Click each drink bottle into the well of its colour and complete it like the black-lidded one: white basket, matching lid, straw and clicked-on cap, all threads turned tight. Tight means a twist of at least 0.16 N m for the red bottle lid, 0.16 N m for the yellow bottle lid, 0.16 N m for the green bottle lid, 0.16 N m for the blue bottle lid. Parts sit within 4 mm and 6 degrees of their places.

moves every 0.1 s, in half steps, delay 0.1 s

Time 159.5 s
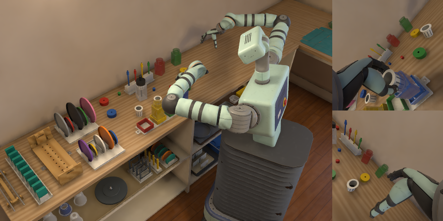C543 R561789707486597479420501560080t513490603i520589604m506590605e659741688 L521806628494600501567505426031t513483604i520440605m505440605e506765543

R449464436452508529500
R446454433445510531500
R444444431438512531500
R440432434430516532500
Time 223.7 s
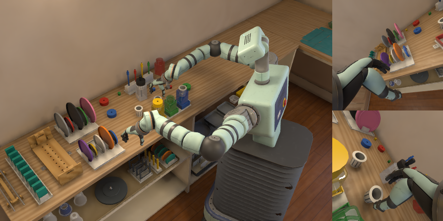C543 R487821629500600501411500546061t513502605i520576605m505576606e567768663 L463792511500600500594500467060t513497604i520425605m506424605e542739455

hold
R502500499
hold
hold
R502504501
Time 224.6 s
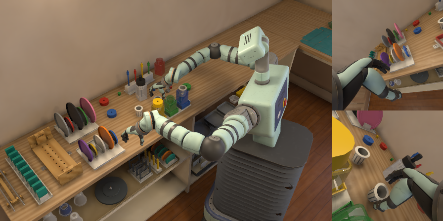C543 R487828628500600500411500546061t513503605i520576605m505576606e567772662 L463792511500600500594500467060t513497604i520425605m506424605e542739455

R502516499i500495500
Rt500505500i500495500m500495500
R504500501t500505500i500495500m500495500
Ri500495500m500495500
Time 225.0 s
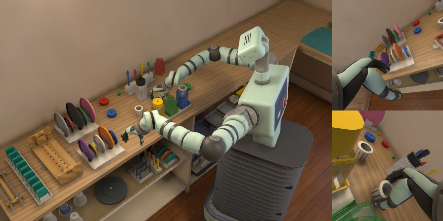C543 R487831628500600500411500547049t513508605i520570605m505570606e567774662 L463792511500600500594500467060t513497604i520425605m506424605e542739455

R502496501t500504500i500495500m500494500
Rt500504500i500495500m500494500
Rt500504500i500495500m500494500
Rt500504500i500495500m500494500
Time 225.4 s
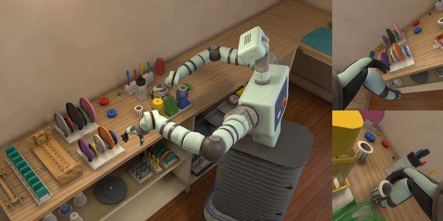C543 R487831628500600500411500547038t513513605i520564605m505563606e567774662 L463792511500600500594500467060t513497604i520425605m506424605e542739455

Rt500504500i500495500m500494500
Rt499499500i500495500m500499499
Rt499500500i500499500m500498499
Rt500505499i499499499m500497498
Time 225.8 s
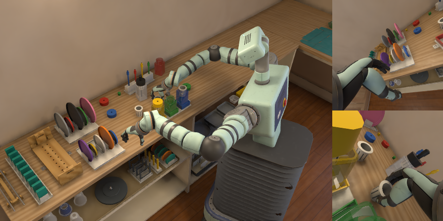C543 R487831628500600500411500547034t513513605i521559606m505560606e567774662 L463792511500600500594500467060t513497604i520425605m506424605e542739455

R502488501t501511499i499498499m500495499
R504474501t501513498i499496499m500494498
R504454499i499495499
R504434499500498500500i499494499m500493498
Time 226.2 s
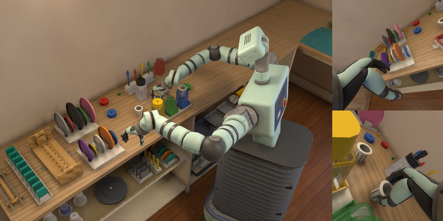C543 R487828628500600500411500546031t513516604i520559605m505560605e567771663 L463792511500600500594500467060t513497604i520425605m506424605e542739455

R508416498500496500500
R513406494500494500500
R521402485501492502500
R528408477501486502500
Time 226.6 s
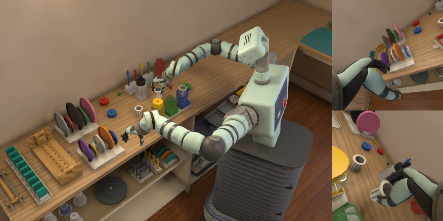C543 R488809627499600500410500543031t513516604i520559605m505559605e569761665 L463792511500600500594500467060t513497604i520425605m506424605e542739455

R539426469501480502500
R547448463501474504500
R550472460501474504500
R547490463501474502500
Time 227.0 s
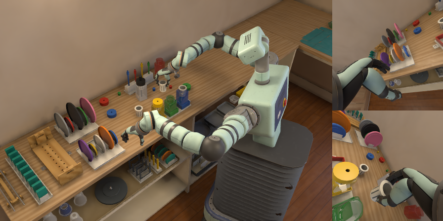C543 R497796620496600501404496528031t513516604i520559605m505559605e572755669 L463792511500600500594500467060t513497604i520425605m506424605e542739455

R539504469501478502500
R530516476501484502500
R519518486
R509512495500496500500
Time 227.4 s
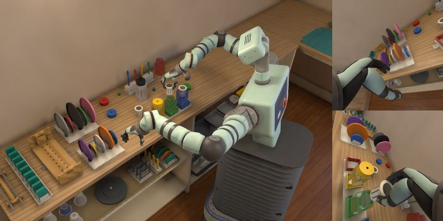C543 R504798613495600501401495514031t513516604i520559605m505559605e573757671 L463792511500600500594500467060t513497604i520425605m506424605e542739456

R504506499
hold
hold
hold
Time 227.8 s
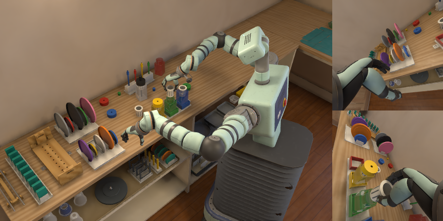C543 R504799613495600501401495513031t513516604i520559605m505559605e573758671 L463792511500600500594500467060t513497604i520425605m506424605e542739455

R504502499502500501500
R506508498504500501500
R506522498504500501500
R504534499502500501500
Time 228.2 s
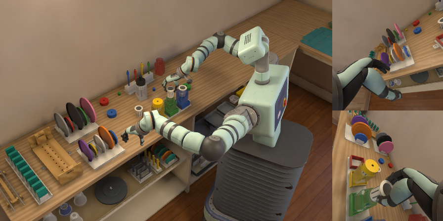C543 R504802613494600503401494513031t513516604i520559605m505559605e573759670 L463792511500600500594500467060t513497604i520425605m506424605e542739455

R502536499502500501500
R502534501
R502526501
R504516501
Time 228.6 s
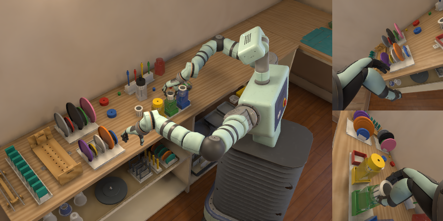C543 R504810613494600504401493513031t513516604i520559605m505559605e572764670 L463792511500600500594500467060t513497604i520425605m506424605e542739455

hold
hold
hold
R502500501500498500500t500505499i500497499m500497499
R502502501500496500500t500499500i500499500m500499500
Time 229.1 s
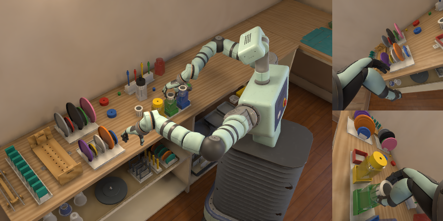C543 R504811613494600505401493512031t513516604i520559605m505559605e573765670 L463792511500600500594500467060t513497604i520425605m506424605e542739455

R502504501500500500500i500501500m500501500
R502506501499504502500t500499500i500502500m500502500
Rt500498500i500503500m500503500
R502502501500500500500t500501500i500501500m500501500
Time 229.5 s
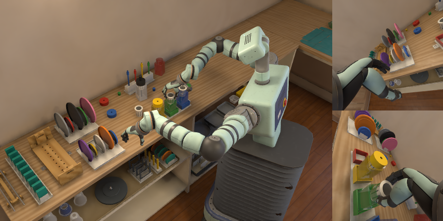C543 R505812613493600504401493513034t513514604i520561605m505560605e573766670 L463792511500600500594500467060t513497604i520425605m506424605e541739456

R501488502t500494500i500507500m500508500
R501468502t500487500i500512500m500516500e500474500
R507446508500498500500t500482500i500517500m500518500
R514436519500494500500i500514500m500514500
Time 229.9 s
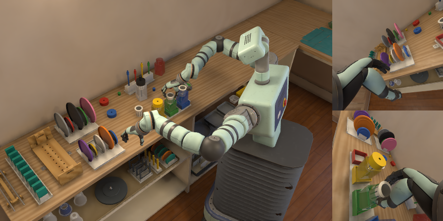C543 R504808613494600504401493512052t513506604i520570605m505571605e573760671 L463792511500600500594500467060t513497604i520425605m506424605e541739456

R522444539500486500500t500494500m500507500
R530460558498478499500
R538488576497472497500t500501500
R542512590499468496500
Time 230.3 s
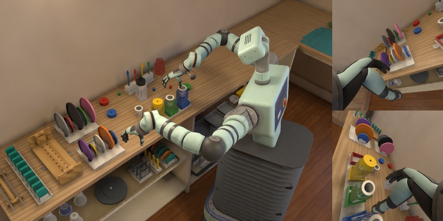C543 R509798623494600502400494500072t513497604i520581605m505581605e585758682 L463792511500600500594500466060t513497604i520425605m506424605e542739456

R542526592499468496500
R544536589499468496500
R543542585501468496500
R540546584501470496500
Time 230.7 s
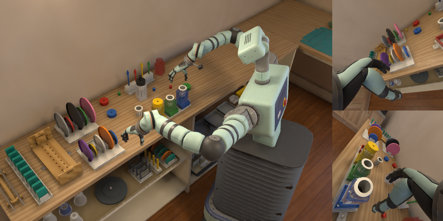C543 R518805642496600500403497475071t513497604i520581605m505581605e604764693 L463792511500600500594500466060t513497604i520425605m506424605e542739455

R539552580499470496500
R536556579499472498500
R531558568501476498500
R527558555503480497500
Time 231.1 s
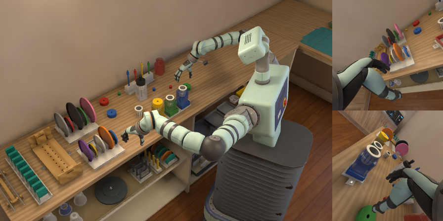C543 R526817660499600499411498455071t513497604i520581605m505581605e617770696 L463792511500600500594500466060t513497604i520425605m506424605e542739455

R519552536502486499500
R512546519502492499500
R507532508502496499500
R505518503
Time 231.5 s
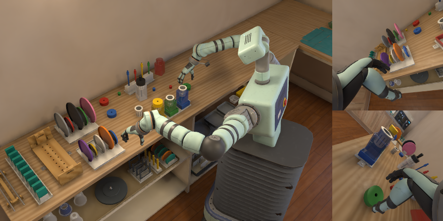C543 R530828666500600500415500447071t513497604i520581605m505581605e619775696 L463792512500600500594500467060t513497604i520425605m506424605e542739456

R502506501
R502500501500500500500
hold
hold
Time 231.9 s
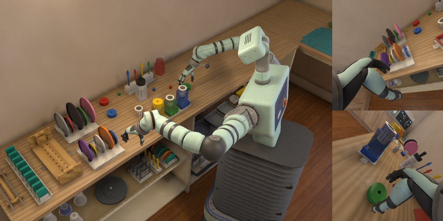C543 R530830667500600500415500447071t513497604i520581605m505581605e619776696 L463792511500600500594500467060t513497604i520425605m506424605e542739456

R502504499
R502514499500498500500
R502524499
R501530498t500504500i500497500m500497500
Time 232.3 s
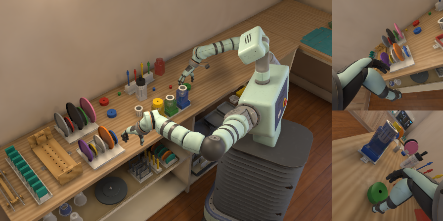C543 R530833667500600500416500446071t513497604i520581605m505581605e619778695 L463792511500600500594500467060t513497604i520425605m506424605e541739456

R501524498t500506500i500495500m500495500
R502514501t500506500i500495500m500495500
R502506501t500506500i500495500m500495500
Rt500506500i500495500m500495500
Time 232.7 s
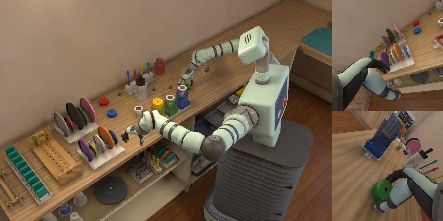C543 R530838667500600500416500446061t513503604i520576605m505577605e619780695 L463792512500600500594500467060t513497604i520425605m506424605e542739456

Rt500505500i500495500m500495500
Rt500505500i500495500m500495500
Rt500505500i500495500m500495500
Rt500500501i500501500m500498500
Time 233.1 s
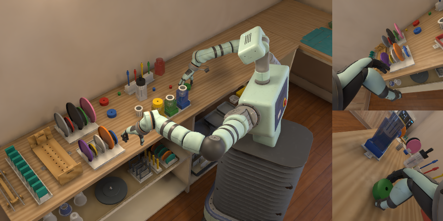C543 R530838667500600500416500446051t513507605i520571605m505570605e619780695 L463792511500600500594500467060t513497604i520425605m506424605e542739456

Rt500506500i500498500m500498500
R502496499t501514499i499495500m500496499
Rt501519498i499491500m500493499
Rt501517498
R502496499t501517498i499490499m500491498
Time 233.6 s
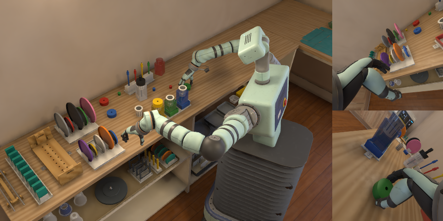C543 R530838667500600500416500446048t513509605i520571606m505571605e619780695 L463792511500600500594500467060t513497604i520425605m506424605e541739455

R502486499
R502470499
R501448496
R500426492500498500500
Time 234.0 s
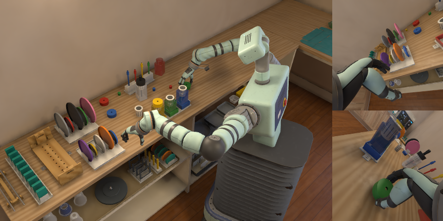C543 R530832666500600500416500446048t513509605i520570605m505570605e619777695 L463792512500600500594500467060t513497604i520425605m506424605e542739456

R494410481500492500500
R487402471500488500500
R480406454500484500500
R474416441499478498500
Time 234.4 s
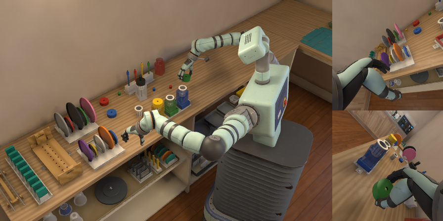C543 R527812660500600500421500439048t513509605i520570605m505570605e614769695 L463792511500600500594500467060t513497604i520425605m506424605e541739455

R468428428499472498500
R465442419500470500500
R462456409499468502500
R459466406499466502500
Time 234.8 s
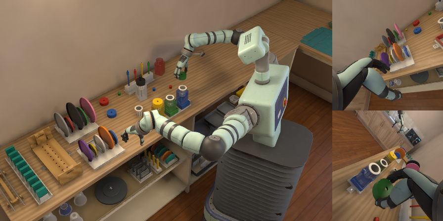C543 R518800642500600500436500423048t513509605i520570605m505570605e598765690 L463792511500600500594500467060t513497604i520425605m506424605e541739456

R459474406500464500500e411492448
R459482406500466500500
R461496412499468502500
R466508422499472502500
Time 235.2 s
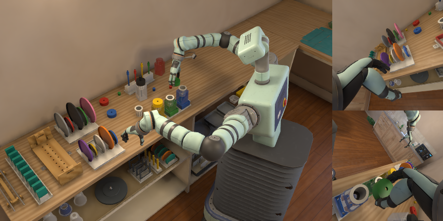C543 R509796622501600500459500409048t513509605i520570605m505570605e579765677 L463792511500600500594500467060t513497604i520425605m506424605e542739455

R479522444499480502500
R487530464501486502500
R495528485
R501518496
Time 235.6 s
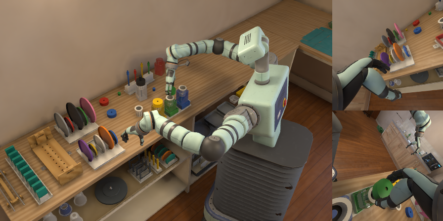C543 R505803613500600500470500405048t513509605i520570605m505570605e573769670 L463792511500600500594500467060t513497604i520425605m506424605e542739455

R504508499t500517497i500491499m500492499
hold
hold
hold
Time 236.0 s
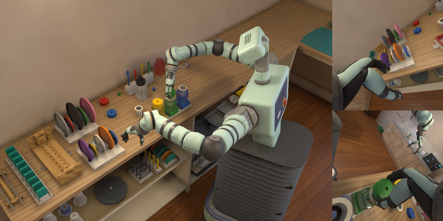C543 R505804612500600500469500405048t512509604i521570605m505570605e573770670 L463792511500600500594500467060t513497604i520425605m506424605e542739455

R501498502499500498500
R499500502498500494500
R498500501499500490500
R499500502501500489500
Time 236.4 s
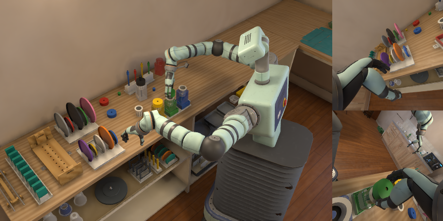C543 R504804613505600499469501405048t512509604i521570605m505570605e571769668 L463792511500600500594500467060t513497604i520425605m506424605e542739455

R496502501501500489500
R496504501500500487500
R499504502500500487500
R499506502501500489500
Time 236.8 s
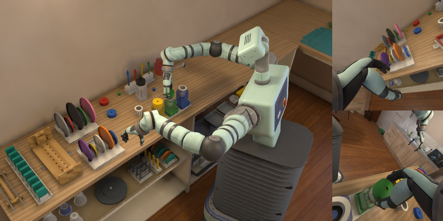C543 R503806613514599500470504405048t512509604i521570605m505570605e568769664 L463792511500600500594500467060t513497604i520425605m506424605e542739455

R499510502501500489500
R498512501500500492500
R501510502
R504508501502500499500t502517498
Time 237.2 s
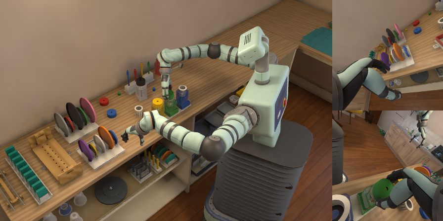C543 R502809613520598500470506405048t512509604i521570605m505570605e566770661 L463792511500600500594500467060t513497604i520425605m506424605e542739455

R511506501
R515504500501500502500
R515502500498500509500
R513500500498500515500
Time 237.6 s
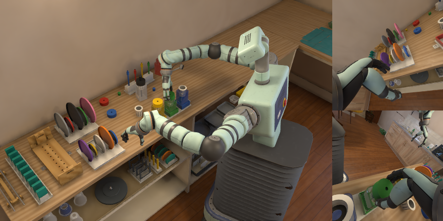C543 R504811613517598500470506405048t513509604i521570605m505570605e568771664 L463792511500600500594500467060t513497604i520425605m506424605e542739455

R511500501499500519500
R511500501499500519500
R506500500500500515500
R502500501501500510500
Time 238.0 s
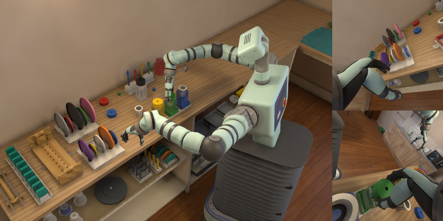C543 R505811613504600500469502405048t512509604i521570605m505570605e572773669 L463792511500600500594500467060t513497604i520425605m506424605e542739455

hold
hold
hold
R502500499t503520497i498490499m500491498
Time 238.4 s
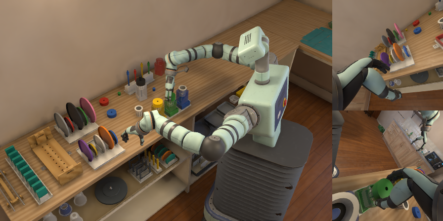C543 R505812613502600501469501405048t513509604i521570605m505570605e573774669 L463792511500600500594500467060t513497604i520425605m506424605e542739455

hold
R502500501
R502502501498504501500t501521497m500491499
R504500501498524501500
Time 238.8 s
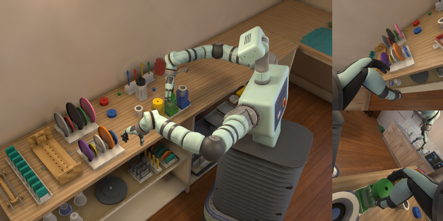C543 R504812613502600500468501405048t514509604i520570605m505569605e573775669 L463792511500600500594500467060t513497604i520425605m506424605e542739455

R504498501500548500500e518484524
R504498501502574499500
R504498501500594500500
R504498501498602501500
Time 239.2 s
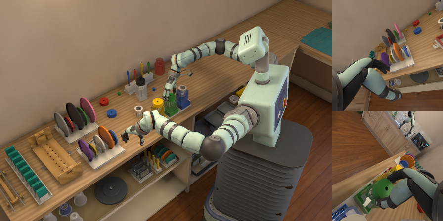C543 R505813613502600500425501434048t513509604i520570605m505570605e577768675 L463792511500600500594500467060t513497604i520425605m506424605e542739455

R504498501500602500500
R504500501500604500500
R504500499500604500500
R504498499499604498500
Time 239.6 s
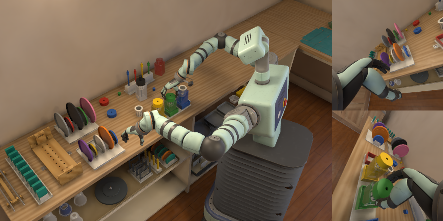C543 R505813613501600497400501506048t512509604i520570605m505570605e574759671 L463792511500600500594500467060t513497604i520425605m506424605e542739455

R504498499501604498500
R504500499502604499500
R504500499502600499500
R504498499501584498500
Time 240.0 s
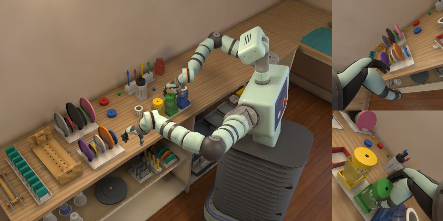C543 R505813613499600497433501574048t512509604i520570605m505570605e564749655 L463792511500600500594500467060t513497604i520425605m506424605e541739456

R504498499501564498500t502515499i500492500m500493499
R504498499502538499500t500505500i500497500m500497500
R504498501502516499500t500499500i500501500m500501500
R504498501499506498500t500499500m500501500
